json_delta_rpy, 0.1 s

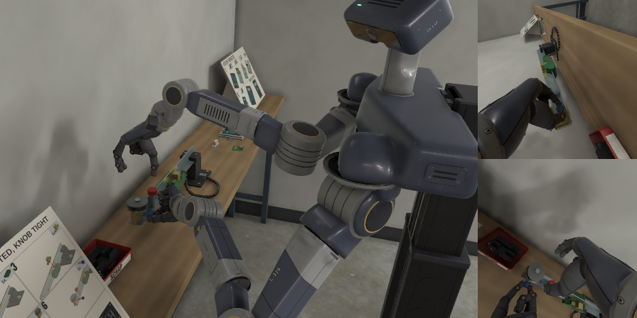R 603 14 223, 0 -1 -100, 100 2 0, 70, tips 15 4 124, 24 89 125, 7 89 125, -10 40 66, -21 40 59. L 558 24 99, 87 1 -49, -1 100 0, 5, tips 16 -32 124, 16 -59 125, 6 -45 63, -10 -43 56, -22 -42 51. Base. Camera 133 860 721, 21 -87 -44, -96 -26 5

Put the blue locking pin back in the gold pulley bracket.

{"left": {"position": {"x": 5.1, "y": 0.1, "z": 0.0}, "grip": 0.00}}
